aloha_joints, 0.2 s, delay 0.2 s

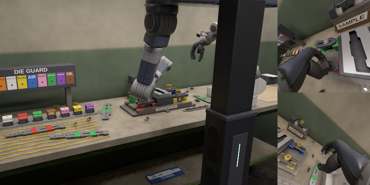R joints 69 33 -55 124 31 -91 9, 453 -290 299, 15 0 -99, 99 0 15, 41, tips 15 19 124, 24 75 126, 6 75 125, -10 40 66, -22 39 60. L joints 6 20 -54 89 -20 -92 76, 459 53 93, 0 0 -100, -86 -51 0, 22, tips 16 -28 124, 24 -65 125, 7 -65 125, -10 -43 56, -22 -42 51. Torso joints 746. Base. Camera -778 743 518, 86 -44 -27, -46 -89 1
[0.103, 0.341, -0.951, 1.547, -0.356, -1.610, 1.332, 0.23, 0.016, -0.028, 0.124, 0.024, -0.065, 0.125, 0.007, -0.065, 0.125, -0.010, -0.043, 0.056, -0.022, -0.042, 0.051, 1.212, 0.578, -0.965, 2.161, 0.548, -1.594, 0.153, 0.43, 0.015, 0.019, 0.124, 0.024, 0.075, 0.126, 0.006, 0.075, 0.125, -0.010, 0.040, 0.066, -0.022, 0.039, 0.060, 0.746, 0.000, 0.000, 0.000]

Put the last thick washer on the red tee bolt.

[0.106, 0.332, -0.952, 1.531, -0.363, -1.588, 1.339, 0.07, 0.016, -0.040, 0.120, 0.023, -0.058, 0.123, 0.006, -0.058, 0.122, -0.010, -0.042, 0.056, -0.021, -0.041, 0.052, 1.212, 0.578, -0.965, 2.161, 0.547, -1.594, 0.153, 0.43, 0.015, 0.018, 0.124, 0.024, 0.076, 0.126, 0.006, 0.075, 0.125, -0.010, 0.040, 0.066, -0.021, 0.039, 0.060, 0.746, 0.000, 0.000, 0.000]
